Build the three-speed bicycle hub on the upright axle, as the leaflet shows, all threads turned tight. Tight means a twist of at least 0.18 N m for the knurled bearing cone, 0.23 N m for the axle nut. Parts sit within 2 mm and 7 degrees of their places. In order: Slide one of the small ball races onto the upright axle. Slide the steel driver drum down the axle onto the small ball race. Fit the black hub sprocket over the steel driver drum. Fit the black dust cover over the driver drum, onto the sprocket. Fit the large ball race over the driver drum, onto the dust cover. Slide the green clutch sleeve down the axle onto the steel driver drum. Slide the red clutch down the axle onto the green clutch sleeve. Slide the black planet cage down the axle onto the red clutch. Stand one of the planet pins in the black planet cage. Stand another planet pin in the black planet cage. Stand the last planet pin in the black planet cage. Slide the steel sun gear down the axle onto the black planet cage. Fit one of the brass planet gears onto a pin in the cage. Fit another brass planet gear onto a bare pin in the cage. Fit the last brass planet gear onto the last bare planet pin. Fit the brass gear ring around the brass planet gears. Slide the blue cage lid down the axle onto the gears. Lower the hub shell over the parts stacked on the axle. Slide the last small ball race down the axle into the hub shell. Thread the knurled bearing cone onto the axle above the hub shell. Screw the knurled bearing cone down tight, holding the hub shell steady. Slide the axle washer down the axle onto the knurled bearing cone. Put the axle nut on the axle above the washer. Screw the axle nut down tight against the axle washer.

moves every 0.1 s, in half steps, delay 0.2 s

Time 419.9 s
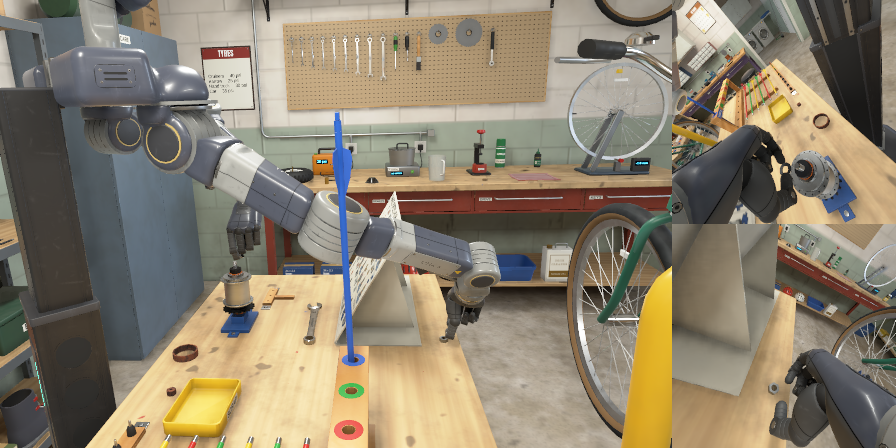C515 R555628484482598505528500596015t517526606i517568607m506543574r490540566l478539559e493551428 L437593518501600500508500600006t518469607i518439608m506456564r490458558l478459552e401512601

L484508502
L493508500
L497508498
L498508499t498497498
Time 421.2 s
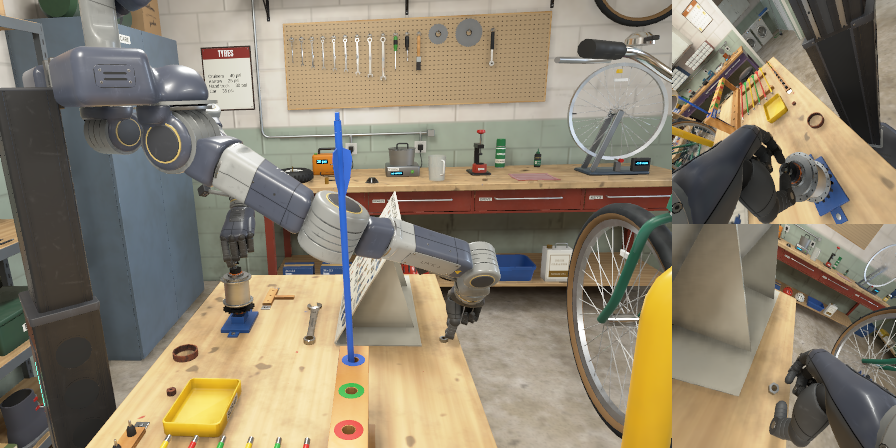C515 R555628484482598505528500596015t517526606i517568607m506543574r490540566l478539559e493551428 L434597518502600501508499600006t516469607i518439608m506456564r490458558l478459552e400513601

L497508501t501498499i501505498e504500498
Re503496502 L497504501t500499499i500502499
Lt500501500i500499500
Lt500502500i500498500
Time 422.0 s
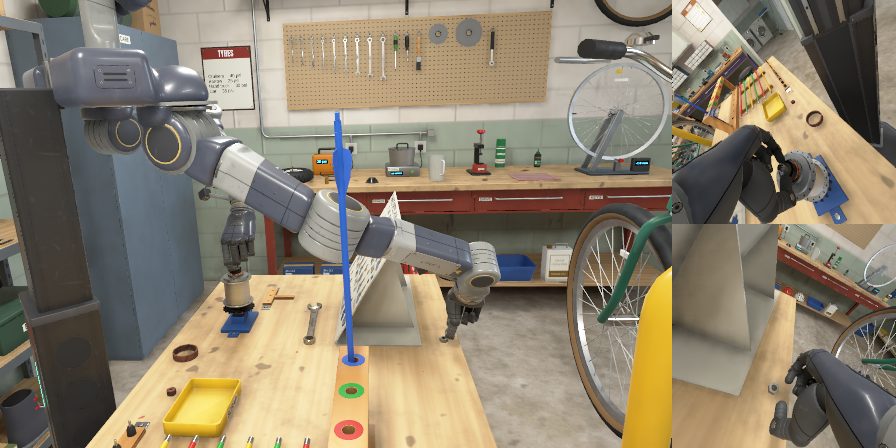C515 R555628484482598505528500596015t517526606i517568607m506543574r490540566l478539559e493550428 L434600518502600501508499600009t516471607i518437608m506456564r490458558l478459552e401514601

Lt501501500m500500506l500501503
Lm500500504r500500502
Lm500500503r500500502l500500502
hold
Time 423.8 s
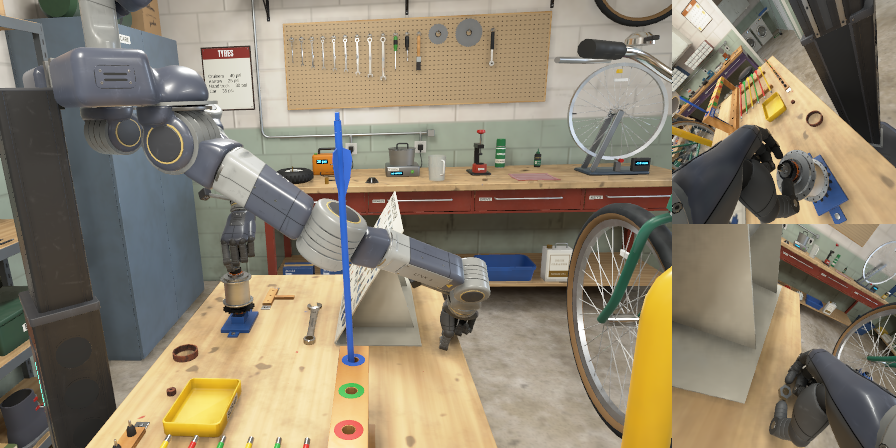C515 R553637488482598506530499595015t517526606i517568607m506543574r490540566l478539559e492555432 L434600518502600501508499600018t517476607i517430608m506456574r490460566l479461560e401514601

R497498501
Ri500495500
Ri500495500
Rt500501500i500495500
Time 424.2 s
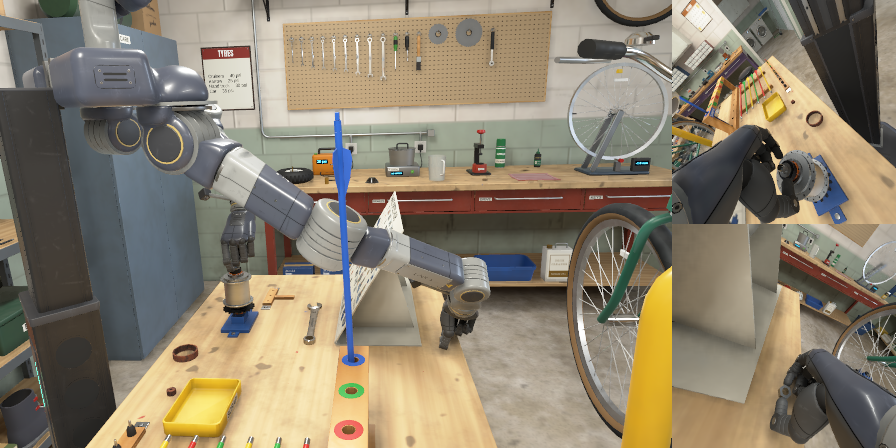C515 R553637488482598506530499595007t518531606i518563608m506543574r490540566l478539559e492555432 L434600518502600501508499600018t517476607i517430608m506456574r490460566l479461560e401514601

Ri500499500
Rt500501499i500498498m500500499
Rt500504498i501496497m500500497r500500497l501500497
Rt500506497i501493496
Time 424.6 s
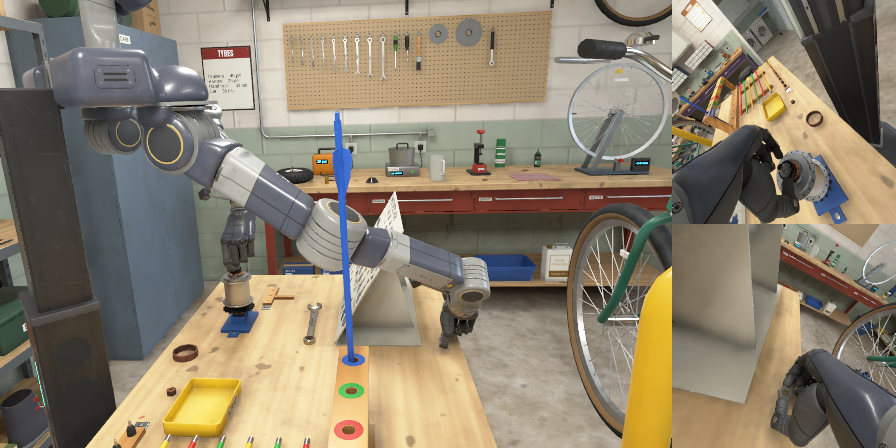C515 R553637488482598506530499595006t518531606i518560608m506543574r490540566l478539559e492555432 L434600518502600501508499600018t517476607i517430608m506456574r490460566l479461560e401514601

Ri501494497m500500497r500500497
Rt500507497i501492497m500500497r500500497l501501497
Rm500500497
Rm500500497r500500497
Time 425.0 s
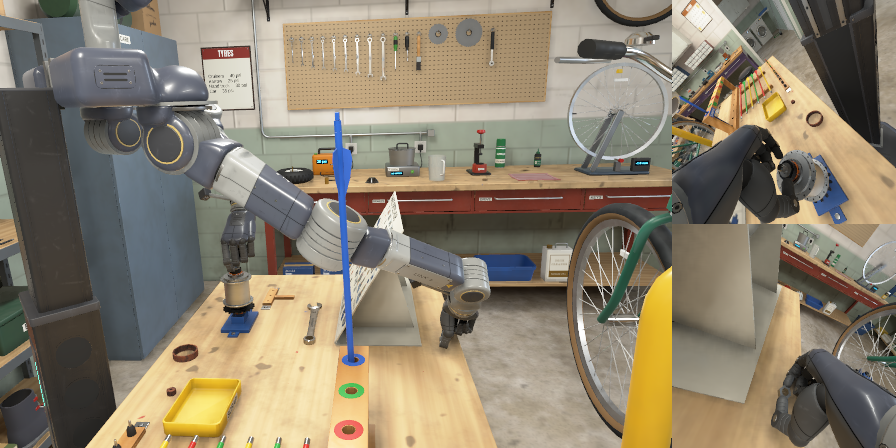C515 R553637488482598506530499595004t518532606i518560607m506543571r490540563l479539557e492555432 L434600518502600501508499600018t517476607i517430608m506456574r490460566l479461560e401514601

Rt501506497m500500497r500500497l500500498
R497496501 L498496499
R497488501m500500497r500501497l500500498 L503488499
R497476501 L507476500
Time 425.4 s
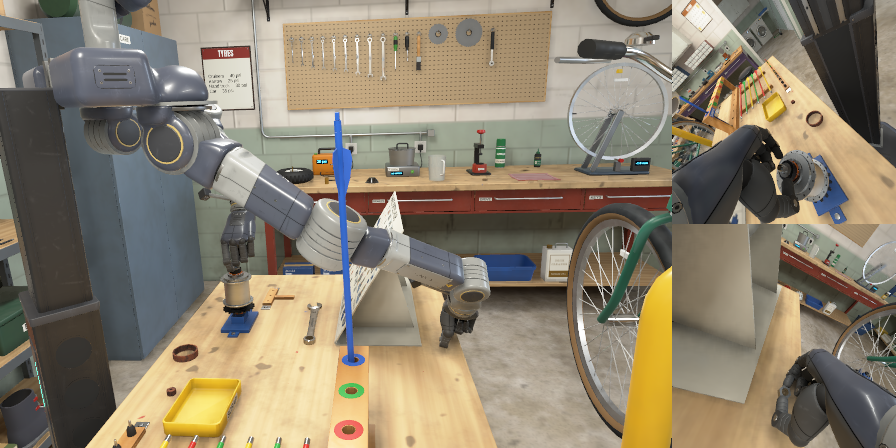C515 R553637488482598506530499595004t518532606i518560608m506543567r490540559l479540554e492555432 L434600518502600501508499600018t517476607i517430608m506456574r490460566l479461560e401514601

R496464502498496499500 L519468501
R495458504498490496500m500501498r499501499l500501499 L525464505501498503500t500503500i500496500
R493460510499480494500e513474499 L520466521501492506500t498511504i498488504
R494466513498472492500 L508470539501486506500t498515511i498481515
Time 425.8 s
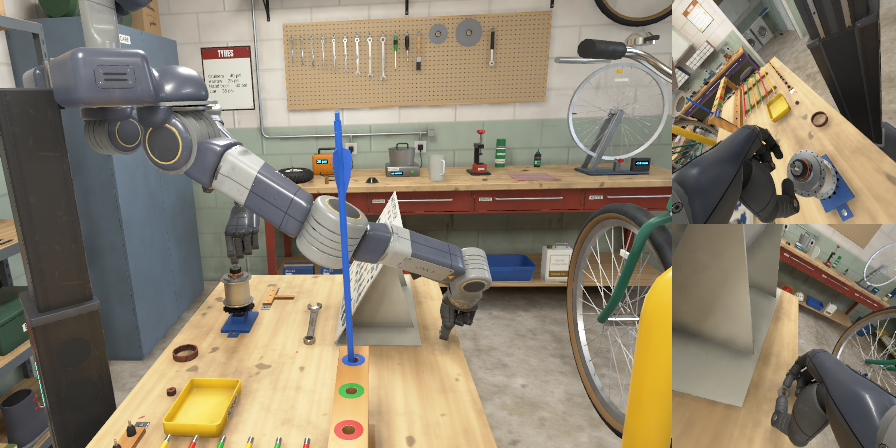C515 R553631488483598505528500596004t518532606i518560608m507543564r490541557l479540552e492553430 L438594518502600501508499600018t517476607i517430608m506456574r490460566l479461560e401512601

R493468517498468489500m500501499r500502499l500501499 L495468562500480507500t499521516i499475516e442480526
R490468518498466489500 L481466579498474511500t499526512i500478510e424476526
R490468518501466488500 L472472587497468512500t502520506e406478528
R490470518502466489500 L463478591498466511500t500511500i500493499e399480521
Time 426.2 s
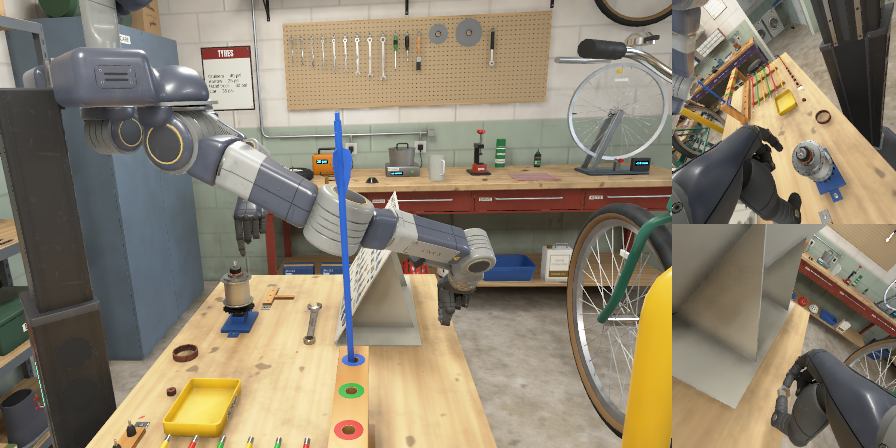C515 R552624491489599501507500600005t518532606i518560608m506545563r490542556l478541551e495548430 L439587528496600501495499600050t515495621i515405624m506456574r490460566l479461560e394508604

R492468519502466489500 L457484589498466511500t500504499e396486514
R493464522502466489500 L452490588498466511500e397488505
R489452527501466491500 L449496586496466509500e397492498
R489438531501470491500 L445500586496464509500e400498490
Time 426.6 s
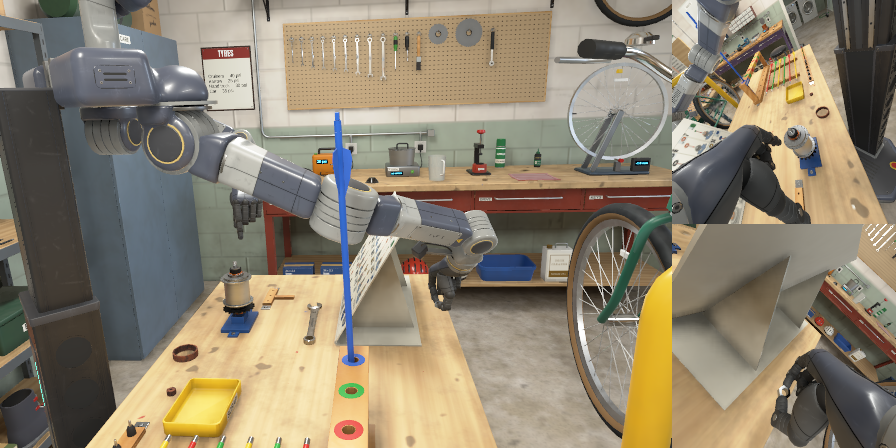C515 R551617495498600500480499598005t518532606i518560608m506545562r490543556l478542551e498545433 L431582548488599496469500595070t516512623i515396624m506456574r490460566l479461560e371504608

R489422534502480494500 L440506585497464508500e400498483
R488410535501490498500 L437508583497466508500e409500477
R488404535500496500500 L435510582497466505500e414500471
R491402535499498502500 L435512579497464505500e425502468
